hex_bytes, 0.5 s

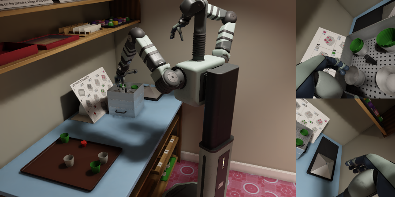R 182 346 1714, 0 100 -1, -66 1 75, 81, tips 13 -10 103, 18 89 104, 3 90 105, -11 90 102. L -204 646 1623, -1 100 1, 51 1 -86, 58, tips 12 -4 105, 20 -75 106, 6 -74 106, -9 -34 55. Base. Camera 863, -1 42 91, 100 3 0

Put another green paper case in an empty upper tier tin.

8047FF7FF80080080000080080080080080080080080080080080080029E99788D7EF7FC6DA477800800800800800800800800800800800800800800800
